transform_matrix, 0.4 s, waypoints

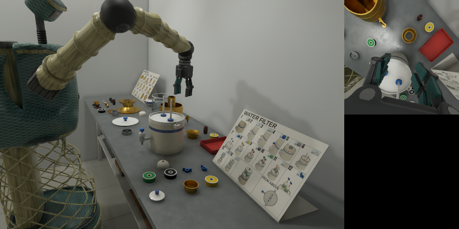R 733 -295 298, 0 0 -100, 48 -88 0, 63. Base. Camera 204 -1388 557, 38 87 -31, 92 -38 4
matrix: 0.878 0.478 -0.003 0.733 0.478 -0.878 0.002 -0.295 -0.001 -0.003 -1.000 0.298; gripper: 0.063
base: 0.000 0.000 0.000

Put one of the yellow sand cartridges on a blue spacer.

matrix: 0.577 0.817 0.004 0.831 0.817 -0.577 0.004 -0.294 0.006 0.000 -1.000 0.226
